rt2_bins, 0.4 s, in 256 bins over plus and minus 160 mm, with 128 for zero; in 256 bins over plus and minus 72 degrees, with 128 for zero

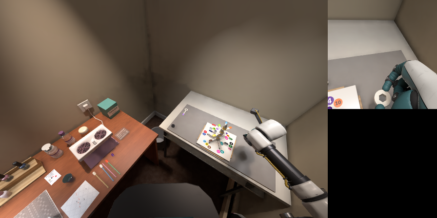R 406 -514 938, 26 18 -95, 22 -97 -12, 13, tips 17 27 107, 18 66 108, 6 44 64, -10 41 58, -22 41 52. Base. Camera 75 -7 1516, 70 -1 -71, -2 -100 0

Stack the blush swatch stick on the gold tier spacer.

0 146 150 143 129 126 157 255 128 128 128 128 128 128 128 128 128 128 128 128 128 128 128 128 128 128
